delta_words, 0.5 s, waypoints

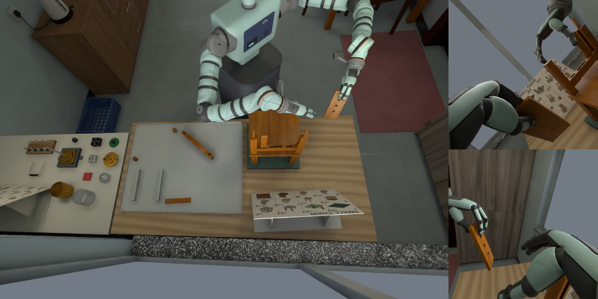R 234 848 503, 51 78 36, 74 -17 -65, 72, tips 13 -3 104, 18 82 106, 4 81 105. L 391 868 570, -18 90 -40, 21 43 88, 3, tips 14 -31 104, 18 -47 105, 4 -47 105. Base. Camera 2007, -11 92 37, 99 12 0

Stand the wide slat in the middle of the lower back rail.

R left 134 up 84 near 95 tipnear 28 cw 20 tipleft 7 open 1t500499500i500500500m500500500 L left 48 up 10 away 63 tipaway 13 ccw 17 tipright 2 close 3t501489496i499508497m500504498 B500500500
